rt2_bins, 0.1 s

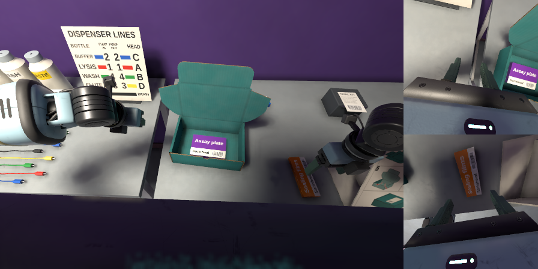R 354 -350 122, -1 0 -100, 8 -100 0, 86. L 488 237 155, 51 2 -86, -3 -100 -4, 45. Base. Head 2 56. Camera 148 3 591, 56 2 -83, 4 -100 0

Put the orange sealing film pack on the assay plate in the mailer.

0 129 127 126 128 128 128 56 128 128 128 128 128 128 150 128 128 128 128 128
